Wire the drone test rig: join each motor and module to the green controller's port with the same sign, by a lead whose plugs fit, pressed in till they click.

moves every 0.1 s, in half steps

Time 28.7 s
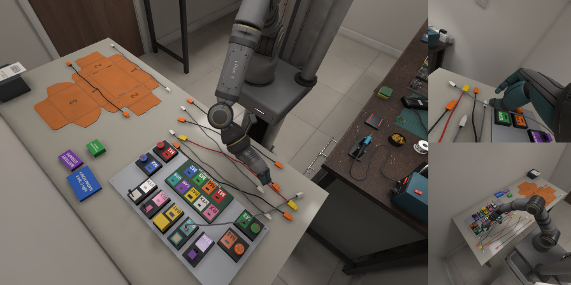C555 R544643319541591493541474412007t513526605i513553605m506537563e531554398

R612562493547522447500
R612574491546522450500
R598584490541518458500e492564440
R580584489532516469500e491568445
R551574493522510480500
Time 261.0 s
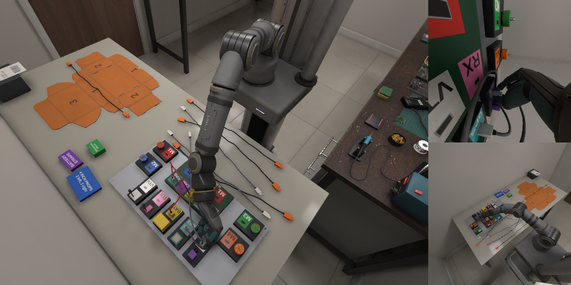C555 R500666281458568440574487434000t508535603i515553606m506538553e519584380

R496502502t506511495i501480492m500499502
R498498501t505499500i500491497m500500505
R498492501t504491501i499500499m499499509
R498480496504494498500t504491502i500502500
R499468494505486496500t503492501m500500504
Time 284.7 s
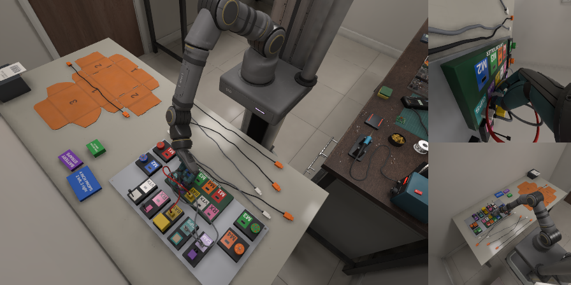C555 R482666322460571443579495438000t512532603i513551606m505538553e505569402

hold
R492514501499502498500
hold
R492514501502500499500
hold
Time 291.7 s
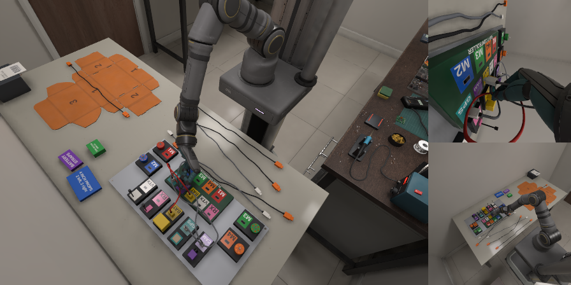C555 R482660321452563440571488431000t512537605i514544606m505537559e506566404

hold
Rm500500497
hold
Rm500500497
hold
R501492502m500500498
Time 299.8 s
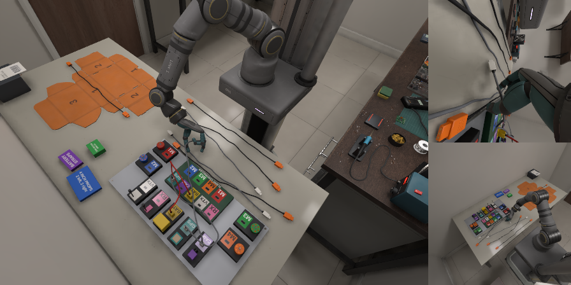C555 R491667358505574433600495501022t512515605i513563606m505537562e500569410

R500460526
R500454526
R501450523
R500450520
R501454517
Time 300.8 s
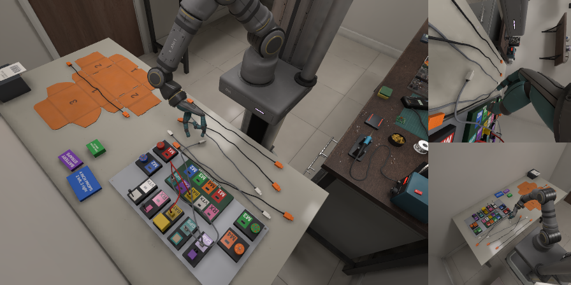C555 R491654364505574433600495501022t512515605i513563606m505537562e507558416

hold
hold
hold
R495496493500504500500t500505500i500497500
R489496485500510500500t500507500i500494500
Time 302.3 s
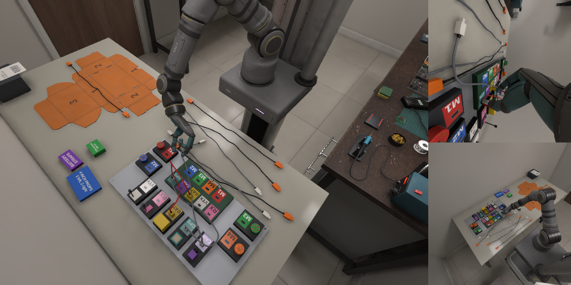C555 R478656346467567434587495452012t512522604i513557606m505537562e506559416

R465518450498512501500
R472514460
R483510475
R489504485
hold
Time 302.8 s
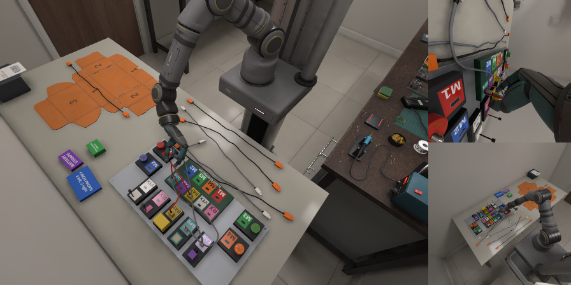C555 R473658339465567435586495449012t512522604i513557606m505537562e503564412

hold
hold
Rt500503500i500496500
Rt500505500i500493500
Rt500505500
Rt500505500i501493500
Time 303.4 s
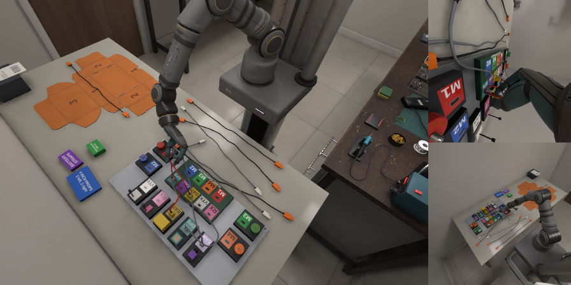C555 R473658339465567435586495449004t512527605i513551606m505537562e503564412

Rt500505500i501493500
Rt500505500i501493499
Rt500505500i501494499
Rt500505500i501493498
Rt500506499
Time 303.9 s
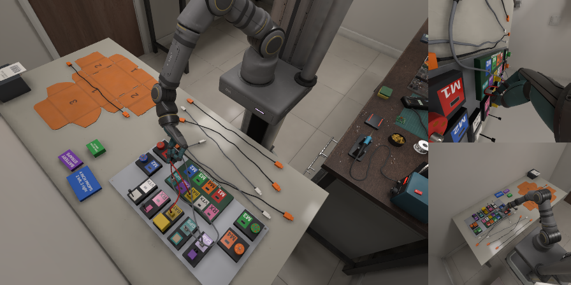C555 R473658339465567435586495449000t513532605i514544606m505537562e503564412

Rt500507500
Rt500505499i501495499
Rt501510496i502489496m500500499
Rt501515493i503483493m500500497
Rt501517493i503483493
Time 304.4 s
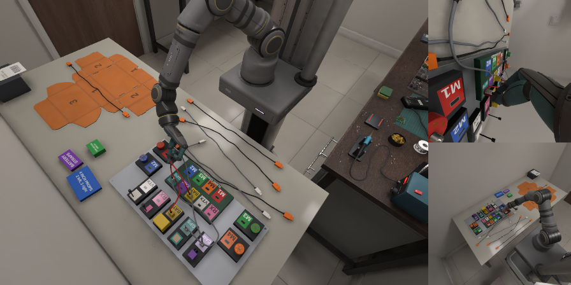C555 R473658339465567435586495449000t513533605i514542605m505537560e503564412

Rm500500497
Rm500500497
hold
Rm500500497
hold
Rm500500498
Rm500500498
Rm500500498
Rm500501498
R500496500
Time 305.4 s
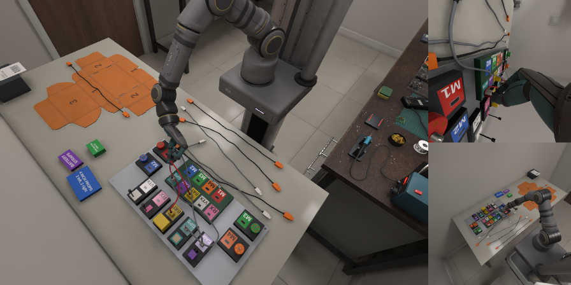C555 R473658339465567435586495449000t513533605i514542605m506538553e503564412

R500486500
R498468501
R498448501
R494430496500498500500
R490424491
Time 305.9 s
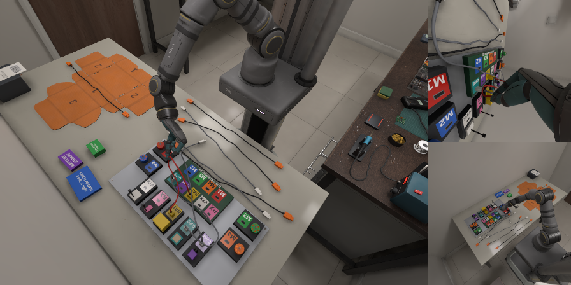C555 R473649339465567435586495449000t513533605i514542605m506538553e506560413

R480426480500496500500
R469436470500496500500
R460462463500494500500
R454494459500494500500
R457528462500494500500
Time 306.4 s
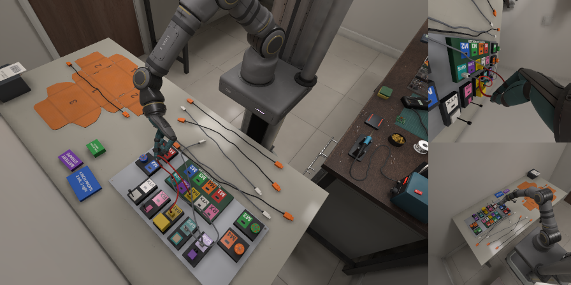C555 R466641332468567433588495452000t513533605i514542605m506538553e507560412

R465554469
R477570482498496501500
R489578494
R498572501
R502560506
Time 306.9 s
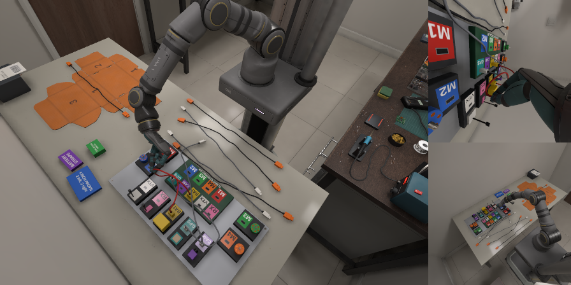C555 R462655329469567432589495454000t513533605i514542605m506538553e500571407

R504542505500500500500
R502526506
hold
hold
R500500500
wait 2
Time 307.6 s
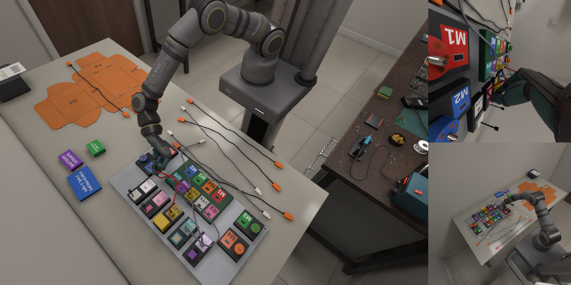C555 R463659330469567432589495454000t513533605i514542605m506538553e498574406

hold
R496496495
R492494491
R486492482
R481494476
R478496470
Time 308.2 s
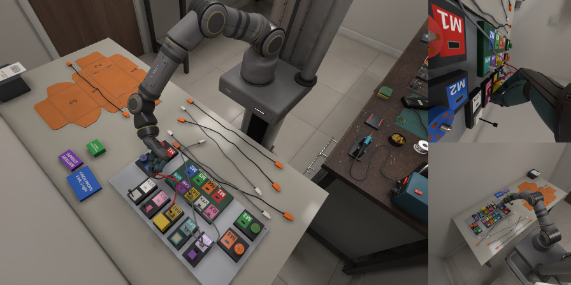C555 R460658326469567432589495454000t513533605i514542605m506538553e498576405

R478500470
R482510477
R487520486
R498522501
R508520514e492502512
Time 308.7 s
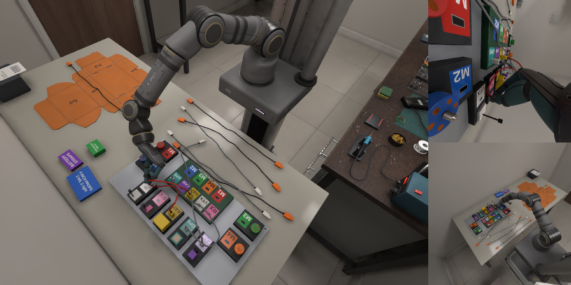C555 R457661323469567432589495454000t513533605i514542605m506538553e497582403

R517514525
R521508528
R517504525
R514500518
Rt501511496i502491496m500499502
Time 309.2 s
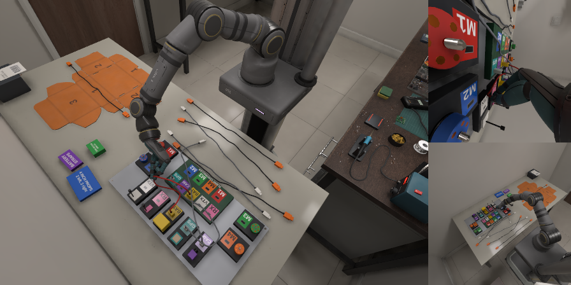C555 R461663328469567432589495454000t513533605i514542605m506538553e497579406

Rt500501498i500503499m500498506
Rt500493499i499511500m500500507
Rt499491500i498511500m500500507
Rt500491500i498510500
Rt500496500i499504500
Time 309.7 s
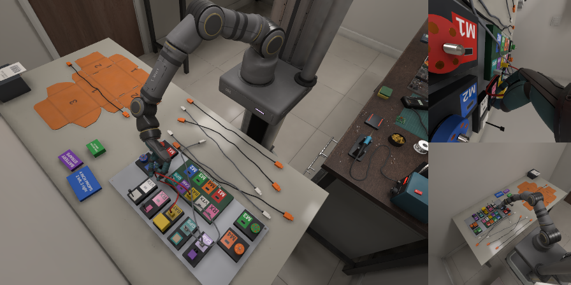C555 R461663328469567432589495454008t513525604i513554605m506537562e497578406

Rt500499500i500501500
R499498503
R502494510
R505486522
R510474537
R512464547
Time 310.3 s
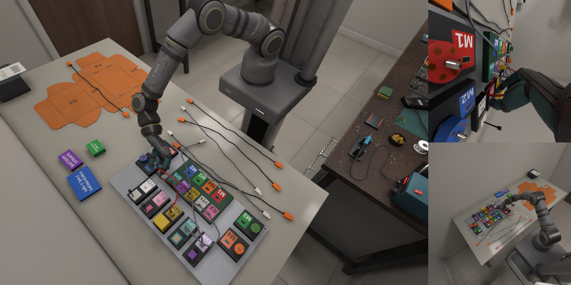C555 R462660332469567432589495454008t513525604i513554605m506537562e497575408

R514456553
R515454555
R517452554
R516452552
R513460540
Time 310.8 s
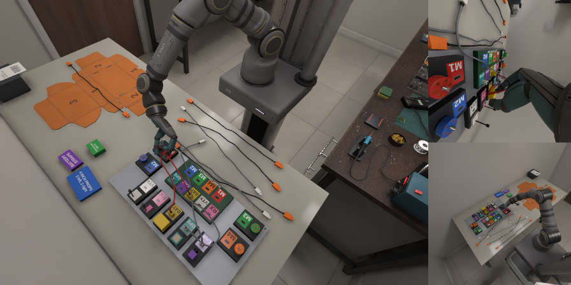C555 R466650343469567432589495454008t513525604i513554605m506537562e502564414

R510472528
R506486515
hold
hold
Ri500499500
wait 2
R494498492
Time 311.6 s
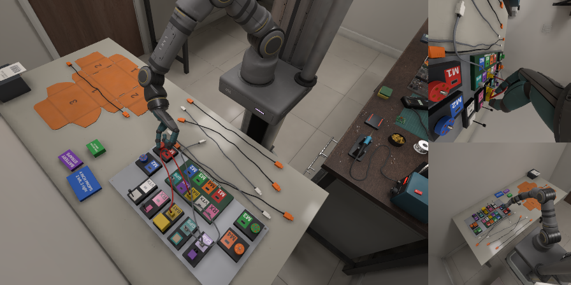C555 R467648346469567432589495454008t513525604i513554605m506537562e504561416

R490500482
R484502468494500502500
R479508457488502507500
R476512449478502514500
R476518449469504518500
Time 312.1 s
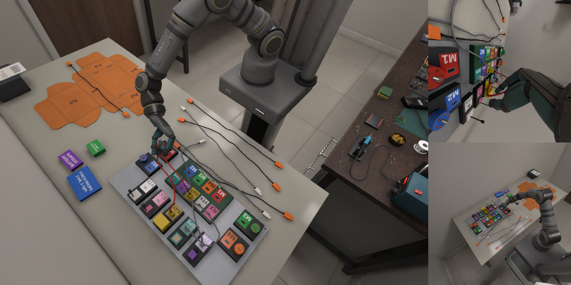C555 R463649339467562429589495454008t513525604i513553605m506537562e502565414

R479522457464504522500
R481524462462506523500
R485528471461506526500
R489530474461506526500
R492536482461506526500
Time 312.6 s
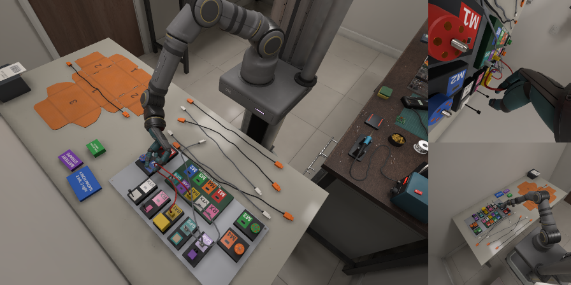C555 R459653331456534417588497452008t513525604i513553605m506537562e494575414

R496540486462506523500
R499538494472506516500
R503532501
R508518508495502504500
R514508518
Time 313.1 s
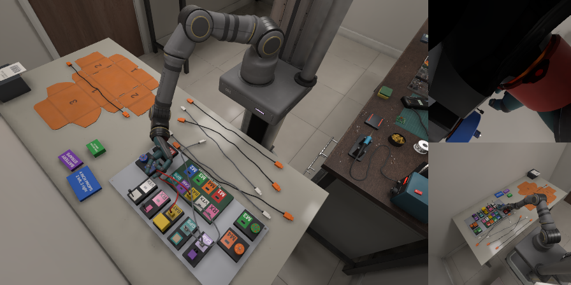C555 R459660329450514414586499450008t513525604i513553605m506537562e489586415

R522502532
R532496543e499476529
R536488552
R536482554
R534476553
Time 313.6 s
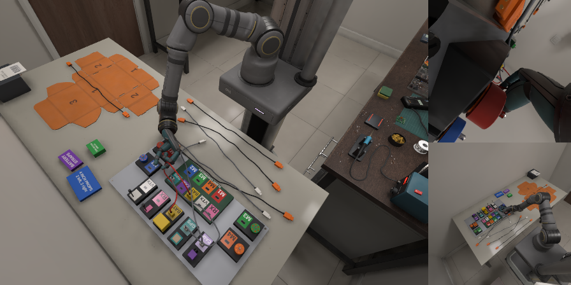C555 R465659338450514414586499450008t513525604i513553605m506537562e490581420

R530474550
R524474540
R516482528
R509488516
hold
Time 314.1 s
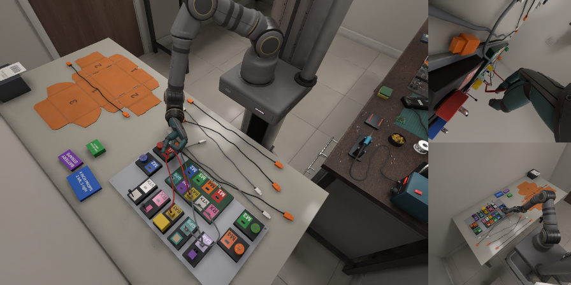C555 R470654346450514414586499450008t513525604i513553605m506537562e492574424

R501498502
hold
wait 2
R499492498507500495500
R498482496515500489500
R494472492529500481500
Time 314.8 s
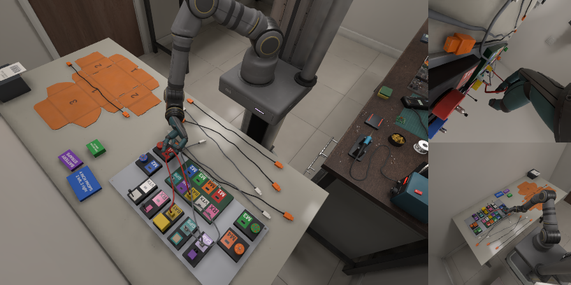C555 R470653346451518415586498450008t513525604i513553605m506537562e493572424

R489470485541500474500
R487472480548500470500
R483476475551500467500
R480482474551500467500
R478486470552500464500
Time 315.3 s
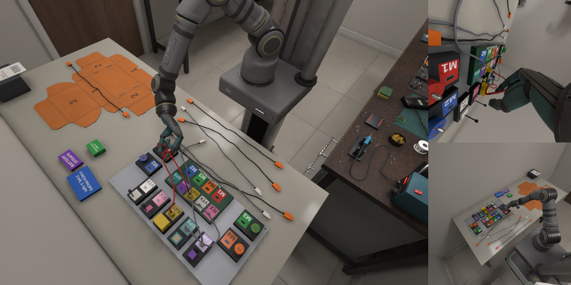C555 R468649342459554426586497450008t513525604i513553605m506537562e502562419

R478490468552502464500
R477494466552502464500
R477500466552502464500
R477506466552502464500
R476512465552502464500
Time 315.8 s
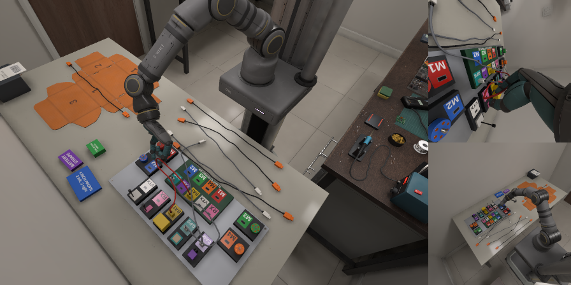C555 R464649336477585452585494448008t513525604i513553605m506537562e504567407

R476518465550502465500
R477530466544502470500
R478540470535502476500
R485540480522500486500
R493532488
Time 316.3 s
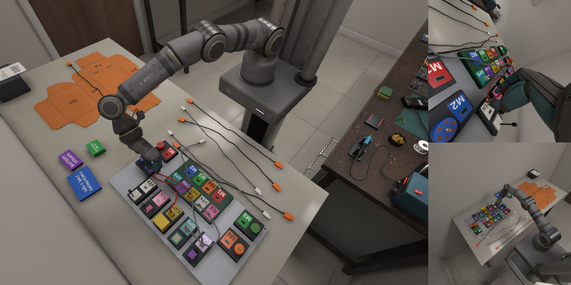C555 R460656330496598481583492445008t513525604i513553605m506537562e499591396

R501518502
R507506512
R518496527
R528490540
R534484548
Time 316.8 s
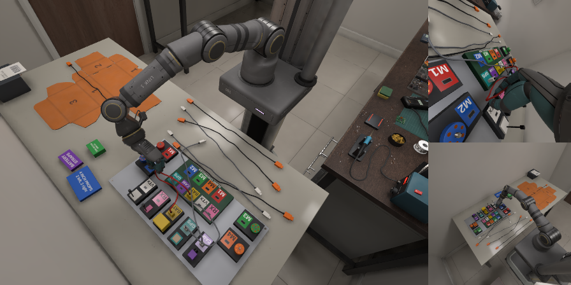C555 R462658333497598482583493445008t513525604i513553605m506537562e500586396

R534482553
R534478553e517428530
R530478550
R526478541
R517484530
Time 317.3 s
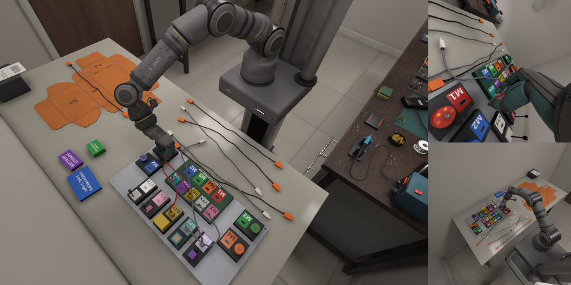C555 R469654343496598481583493445008t513525604i513553605m506537562e504571402

hold
hold
hold
hold
R500496500496504502500t500502500i500499500
R501490502492510506500t501506499i501495499m500500499
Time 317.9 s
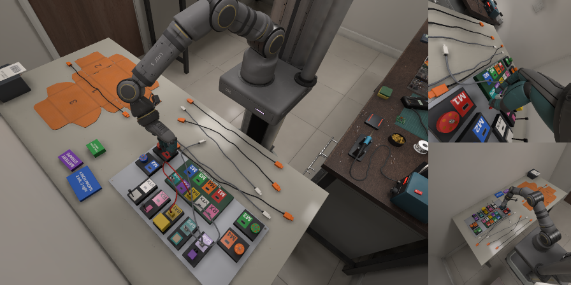C555 R470653345496598481583493445007t513525604i513553605m506537562e505569403

R502482504481520512500t500502500i500499500m500500501
R505474507473528518500t500506499i500494499m500500499
R508472509469536524500t499498501i499502501m500500501
R512472512469542529500
R514476512471544530500
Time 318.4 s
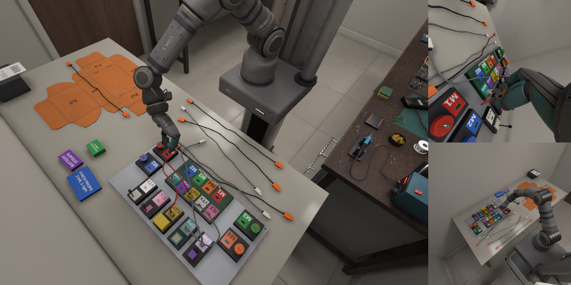C555 R471648346478592467571492430004t512528605i513551605m506537562e511557411

R514480513477544527500t500499500i500501500
R513486514484540522500
R512490512489538520500
R511492510493534518500
R511492510496534517500
